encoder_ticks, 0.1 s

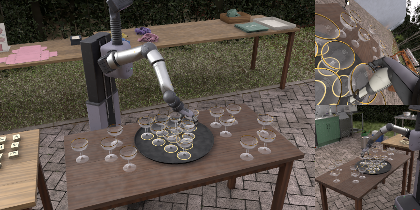R joints 116 -8 -31 85 -80 42 76, 596 -232 142, 0 0 -100, 94 34 0, 81, tips 14 -14 102, 18 82 107, 3 80 106, -11 80 103. Torso joints 773. Base. Camera 1033 -1608 1055, -36 80 -48, 92 40 -3
3372,1960,1694,3013,1135,2520,2913,81,14,-14,102,18,82,107,3,80,106,-11,80,103,773,0,0,2048

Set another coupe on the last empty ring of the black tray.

3360,1962,1695,3002,1131,2520,2920,68,12,13,107,16,68,108,4,70,105,-10,75,103,773,0,0,2048
